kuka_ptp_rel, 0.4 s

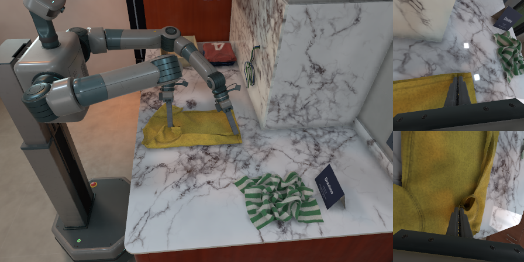R joints 100 -8 -119 96 102 -87 98, 479 24 33, 1 -47 -88, 0 -88 47, 3. L joints 86 15 -105 72 88 -39 -116, 791 -41 27, 35 -44 -83, 0 -88 47, 3. Torso joints 739. Base. Camera 551 -1078 959, 4 75 -66, 100 -6 -1

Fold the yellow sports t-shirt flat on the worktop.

R: PTP_REL {A1 -0.05, A2 0.06, A3 0.04, A4 -0.19, A5 0.22, A6 -0.05, A7 0.20}
R: GRIP(19.1)
L: PTP_REL {A1 0.19, A2 -0.31, A3 -0.09, A4 -0.30, A5 0.06, A6 -0.48, A7 -0.03}
L: GRIP(19.0)
